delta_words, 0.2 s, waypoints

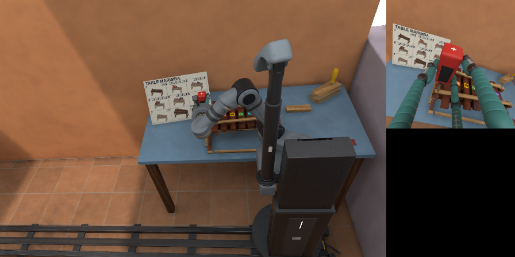R -80 951 1068, 4 33 94, 51 -82 26, 59. Base. Camera 1329, -11 73 68, 99 15 0

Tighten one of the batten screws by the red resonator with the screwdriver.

R right 2 down 5 away 1 tipnear 1 cw 1 close 9 B500500500
